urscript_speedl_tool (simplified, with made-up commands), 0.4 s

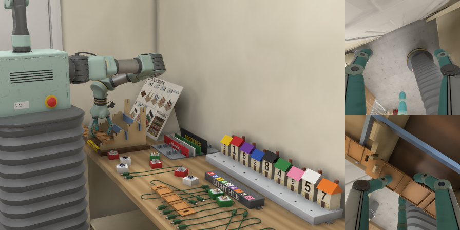R -350 605 2091, -9 98 18, 44 21 -88, 56, tips 0 -34 146, 32 18 146, -33 18 146. L -932 327 2039, 0 100 0, 81 0 58, 142, tips 0 82 147, 71 -41 147, -71 -41 147. Base. Camera 666, 0 24 97, 100 -1 0

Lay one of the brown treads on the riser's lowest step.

right: speedl(in_tool([0.000, 0.000, 0.000, 0.00, 0.00, 0.00]), a=5)
right: rq_move(117)
right: set_thumb([0.000, -0.032, -0.001])
right: set_index([0.026, 0.014, 0.002])
right: set_middle([-0.025, 0.014, 0.001])
left: speedl(in_tool([0.001, 0.000, 0.000, 0.00, 0.00, 0.00]), a=5)
left: rq_move(0)
left: set_thumb([0.000, 0.000, 0.000])
left: set_index([0.000, 0.000, 0.000])
left: set_middle([0.000, 0.000, 0.000])
set_base([0.000, 0.000, 0.000])
